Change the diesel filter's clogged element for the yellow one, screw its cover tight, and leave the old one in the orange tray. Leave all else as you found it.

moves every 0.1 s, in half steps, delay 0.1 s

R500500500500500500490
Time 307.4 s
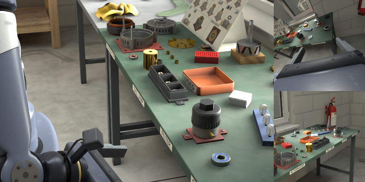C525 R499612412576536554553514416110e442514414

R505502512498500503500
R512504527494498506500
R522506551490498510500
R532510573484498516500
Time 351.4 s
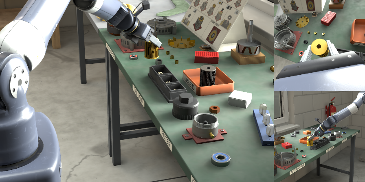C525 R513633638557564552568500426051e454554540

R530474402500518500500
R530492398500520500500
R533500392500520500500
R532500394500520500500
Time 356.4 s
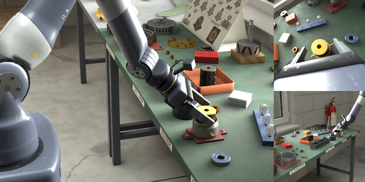C525 R546644521577564498497500400096e477527503

R481434505501504507500
R480440512501508514500
R483466522501514523500
R487490532502518529500
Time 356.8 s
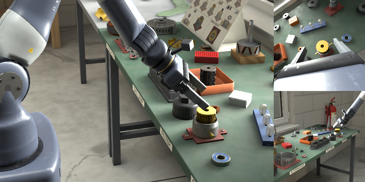C525 R542631523572570494492500400096e468518498

R489498533504518530500
R487498532506518531500
R486498533506518531500
R486500533508518530500
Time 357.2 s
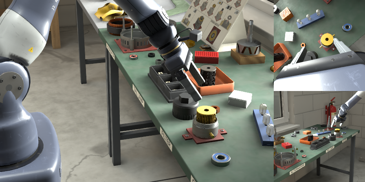C525 R540631531553584488478500402096e467518499

R486502533508518530500
R486504533508516530500
R486508533511516529500
R486512533512518527500
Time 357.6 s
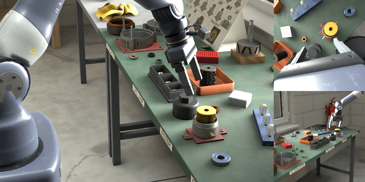C525 R537631539531594488466499406096e470521502

R488516534512518527500
R488516534512518527500
R488516534513516526500
R489512528513514521500
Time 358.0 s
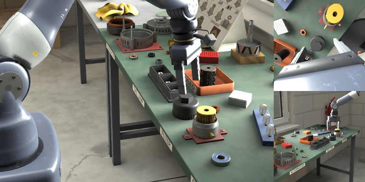C525 R534635547510599494453499412096e475527504

R494508519510510515500
R496504511507506508500
hold
hold
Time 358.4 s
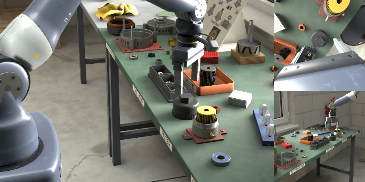C525 R533637551500600500448500415096e479531506

hold
R499512497
R499528497
R498542499
R498552499
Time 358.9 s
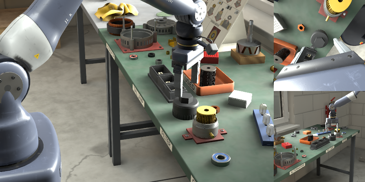C525 R533640551500600500448500415096e480532506

R497558498
R497556496
R499546497
R498532499
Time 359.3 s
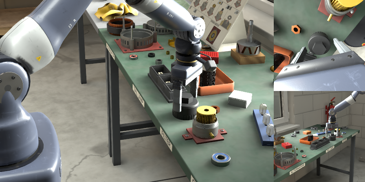C525 R533653551500600500448500415096e483539509

R498516499
hold
hold
hold
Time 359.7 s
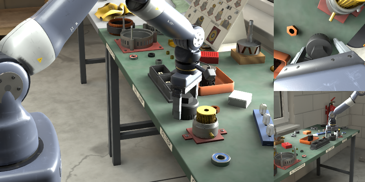C525 R533657551500600500448500415096e485541511

R499498497500500500464
hold
hold
hold
hold
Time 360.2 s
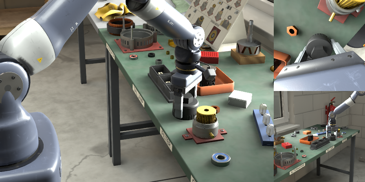C525 R533657551500600500448500415075e485541511

hold
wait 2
R499480497
R499458497
R498430495500498500500
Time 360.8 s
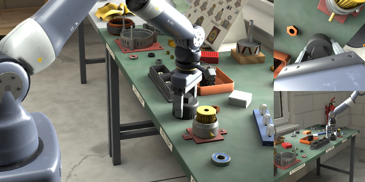C525 R533656551500600500448500415074e484540510

R500410491500496500500
R505406478500486500500
R511422465500476500500
R515456453500470500500
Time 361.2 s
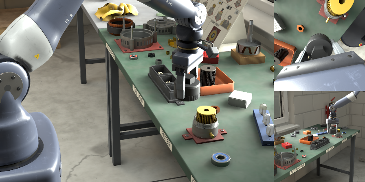C525 R534639549500600500452500412074e479531505

R516482447500466500500
R517496445500464500500
R517498445498464499500
R519498446498464499500
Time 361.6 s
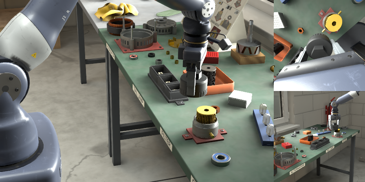C525 R537633538500600501476500403074e479527498

R519498446500464500500
R518502448500466500500
R514506450500468500500
R511508460498474499500
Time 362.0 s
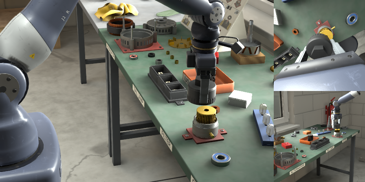C525 R541633527500600500503500400074e481525493

R508506473498482499500
R503502486
R500500496
R498498499
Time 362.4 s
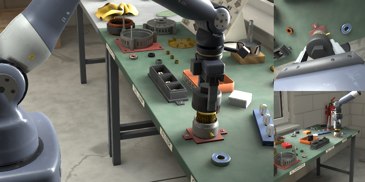C525 R543635521500600499517499401074e483525490

hold
R498500499503500499500
R499512497
R501526498500500500500
R501536498
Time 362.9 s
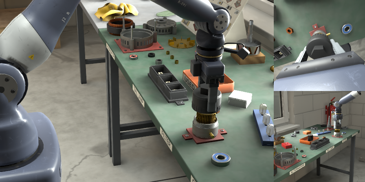C525 R543636521500600500517500401074e483526490

R500536500
R497528498
R498518499
hold
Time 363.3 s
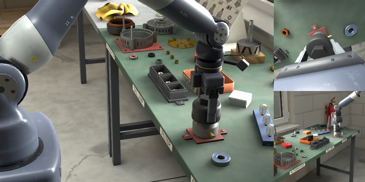C525 R543644521500600500517500401074e486530492

hold
R498500499500528500500
R498500499500558500500
R498500499500582500500
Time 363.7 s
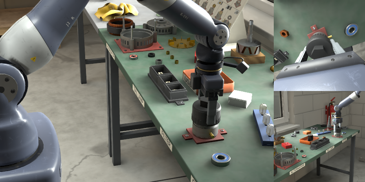C525 R543645521500600500509500400074e487530492

R498500499500596500500
R498500499502604501500
R498500499502602501500
R498500499502604501500
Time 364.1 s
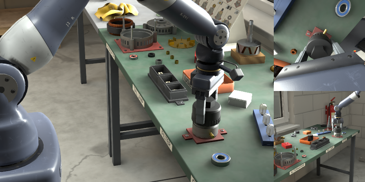C525 R543645521500600500444500417074e487530492

R498500499502606501500
R498500499502604501500
R498500499503604499500
R498500499503604499500
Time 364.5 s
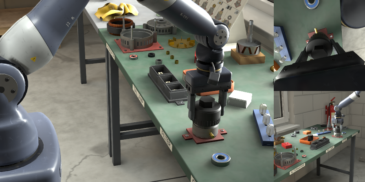C525 R543645520500600499402500481074e487530492

R498500499503604499500
R498500499503606499500
R498500499503604499500
R498500499502604501500
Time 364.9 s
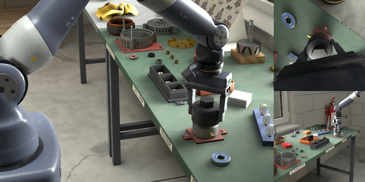C525 R543645521500600499412500548074e487530492

R498500499502604501500
R498500499502602501500
R498500499502604501500
R498500499502604501500
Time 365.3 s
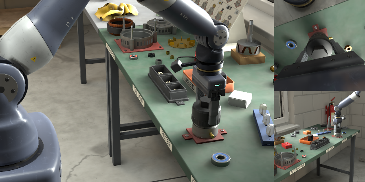C525 R543645521500600499482501598074e487530492

R498500499503604499500
R498500499503604499500
R498498499503604499500
R498498499503604499500
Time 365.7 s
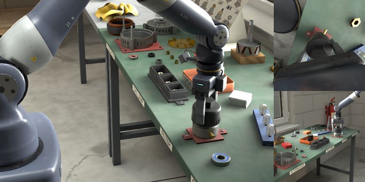C525 R543645521500600499557501582074e487530492

R498498499503604499500
R498498499503606499500
R498498499503604499500
R498498499503604499500
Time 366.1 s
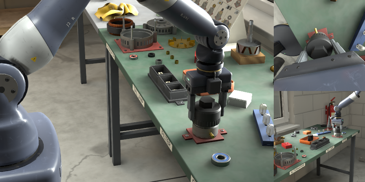C525 R543646521499600499598501518074e487530492

R498498499501604498500
R498498499501604498500
R498498499501596498500
R498498499501560498500
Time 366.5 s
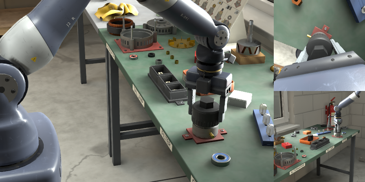C525 R543646521499600500582500442074e487530492

hold
hold
R498498499501500498500
R498498499501500498514
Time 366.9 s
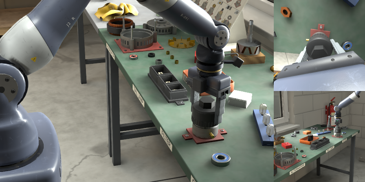C525 R543646521499600500564500423074e487530492

hold
hold
hold
R499498497500492500500
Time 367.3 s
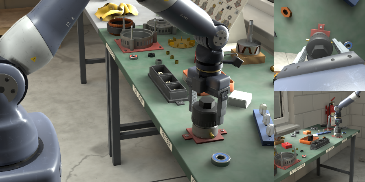C525 R543646521500600500564500423088e487530492

R499498497500454500500
R499498497500412500500
R498498499501394498500
R498498499501392498500
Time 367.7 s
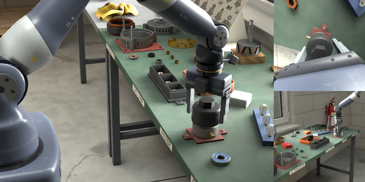C525 R543646521500600500586500449088e487530492

R498498499500390500500
R501500498498390499500
R501500498500390500500
R498498499500392500500
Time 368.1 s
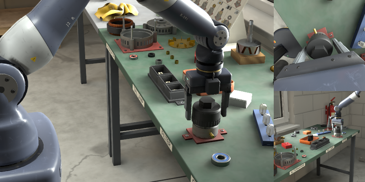C525 R543646521500600500596500529088e487530492

R498498499500390500500
R498498499500388500500
R499498497501390498500
R497498496501390498500
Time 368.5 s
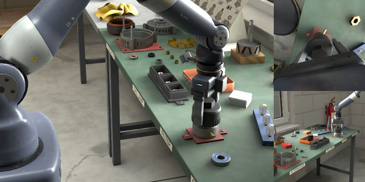C525 R543646521500600500543500590088e487531492

R498498499498390499500
R500498500498390499500
R498498499500390500500
R499498497500390500500
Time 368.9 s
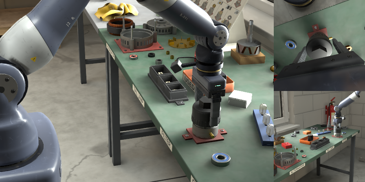C525 R543646521500600500462500593088e487530492

R499498497500390500500
R498498499500390500500
R498498499500390500500
R498500499501390498500
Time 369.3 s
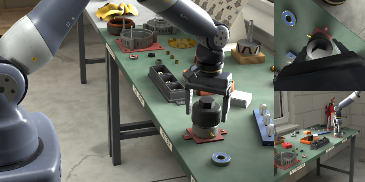C525 R543646521500600500410500544088e487530492

R499500497501390498500
R499498497498390499500
R498498499498390499500
R498498499501390498500
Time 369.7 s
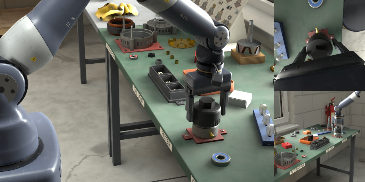C525 R543646520500600500407500463088e487530492

R498498499501390498500
R499498497500392500500
R498498499500392500500
R498498499500398500500
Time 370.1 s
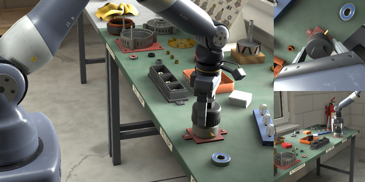C525 R543646521500600500475500403088e487530492

R498498499501436498500
hold
R499498497500498500500
hold
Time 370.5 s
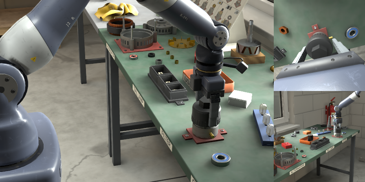C525 R543646521500600500523500403088e487530492

hold
R498498499500500500471
hold
hold
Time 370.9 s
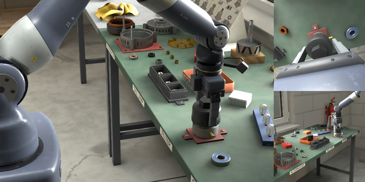C525 R543646521500600500523500403083e487530492

hold
hold
hold
R498498499500508500500
R498500499500546500500
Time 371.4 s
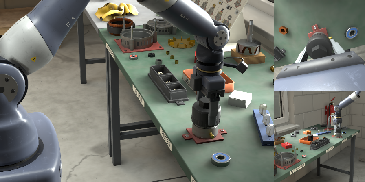C525 R543646521500600500523500403075e487530492

R498500499500588500500
R498500499500608500500
R498500499500610500500
R498500499500610500500
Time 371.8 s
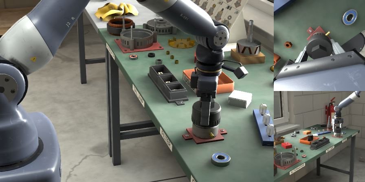C525 R543646521500600500469500405075e487530492

R498500499500610500500
R498500499502610501500
R498500499502610501500
R498500499502610501500
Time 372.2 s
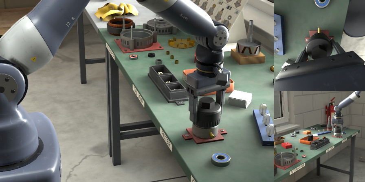C525 R543646521500600500409500459075e487530492

R498500499502610501500
R498500499502610501500
R498500499502610501500
R498500499502610501500
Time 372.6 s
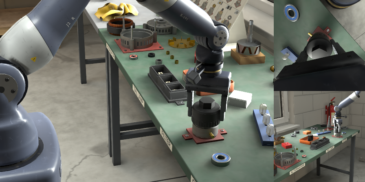C525 R543646521500600499408500540075e487531492

R498500499502610501500
R498500499503610499500
R498500499503610499500
R498500499503610499500
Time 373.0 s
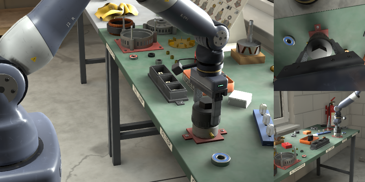C525 R543646521500600499468501595075e487531492

R498500499503610499500
R498500499503610499500
R498500499503610499500
R498500499503608499500
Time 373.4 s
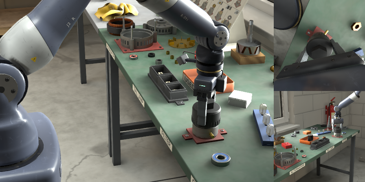C525 R543646521500600499549501587075e487531493

R498500499503608499500
R498500499503610499500
R498500499501610498500
R498500499501610498500
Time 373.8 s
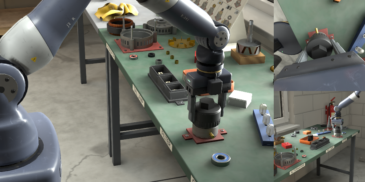C525 R543646521499600499597501523075e487531492

R498500499501608498500
R498500499501612498500
R498500499501604498500
R498500499501562498500
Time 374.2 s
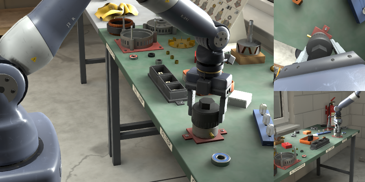C525 R543646521499600500582501443075e487531492

R498500499501522498500
hold
R498498499500500500500
hold
hold
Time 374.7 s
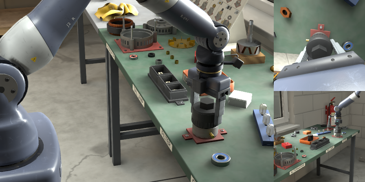C525 R543646521500600500563500422075e487531492

R498498499500500500513
hold
hold
hold
R499498497501492498500
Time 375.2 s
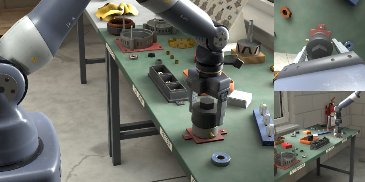C525 R543646521499600500563500422088e487531492

R499500497501454498500
R499498497500412500500
R500498500498392499500
R500498500498390499500
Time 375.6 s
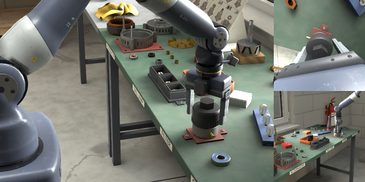C525 R543646521500600500585500448088e487531492

R498498499500390500500
R499498497500388500500
R499498497500390500500
R498500499500390500500
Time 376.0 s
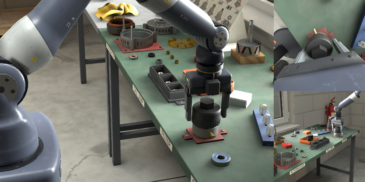C525 R543646521500600500596500528088e487531492

R498500499500390500500
R498498499501390498500
R498498499501390498500
R499498497500390500500
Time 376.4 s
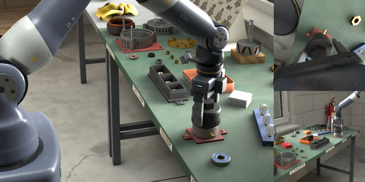C525 R543646521500600500543500590088e487531492

R499498497500390500500
R499498497500390500500
R498498499498390499500
R498498499498392499500
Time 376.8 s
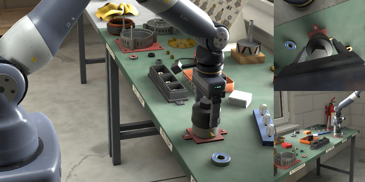C525 R543646521500600500472500596088e487531492

R498498499500392500500
R499498497501390498500
R499500497501390498500
R498498499500390500500
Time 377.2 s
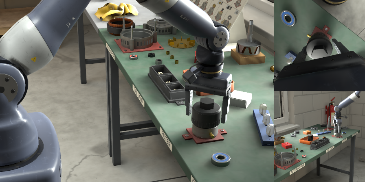C525 R543646521500600500410500545088e487531492

R498498499498392499500
R498498499498388499500
R498498499500390500500
R499498497500390500500
